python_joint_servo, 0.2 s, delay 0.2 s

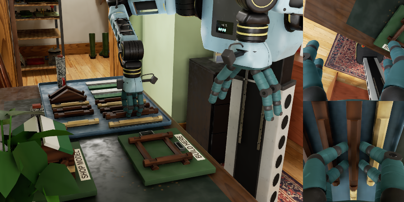R joints 81 73 -111 129 68 -69 -2, 334 -258 33, 0 0 -100, 45 89 0, 14, tips 19 -14 130, 19 16 130, -19 15 130, -19 -15 130. L joints 101 52 -91 92 -83 97 -50, 508 263 255, 0 0 -100, 0 -100 0, 112, tips 19 66 131, 19 -66 131, -19 -66 131, -19 66 131. Torso joints 694. Base. Camera 1165 617 527, -68 -64 -35, -69 72 1
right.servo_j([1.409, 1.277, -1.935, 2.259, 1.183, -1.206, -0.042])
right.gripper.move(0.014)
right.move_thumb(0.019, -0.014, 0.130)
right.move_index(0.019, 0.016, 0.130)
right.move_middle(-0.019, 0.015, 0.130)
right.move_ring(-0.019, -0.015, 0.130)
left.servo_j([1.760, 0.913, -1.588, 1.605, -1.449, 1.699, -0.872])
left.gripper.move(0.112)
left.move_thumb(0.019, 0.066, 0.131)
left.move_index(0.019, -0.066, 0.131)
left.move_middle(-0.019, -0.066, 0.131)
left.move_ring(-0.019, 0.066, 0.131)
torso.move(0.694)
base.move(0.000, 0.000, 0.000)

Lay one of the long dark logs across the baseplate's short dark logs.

right.servo_j([1.483, 1.031, -1.879, 2.146, 1.311, -1.275, -0.330])
right.gripper.move(0.000)
right.move_thumb(0.019, -0.001, 0.124)
right.move_index(0.019, -0.007, 0.120)
right.move_middle(-0.019, -0.006, 0.120)
right.move_ring(-0.019, 0.005, 0.121)
left.servo_j([1.755, 0.913, -1.590, 1.605, -1.452, 1.692, -0.873])
torso.move(0.697)
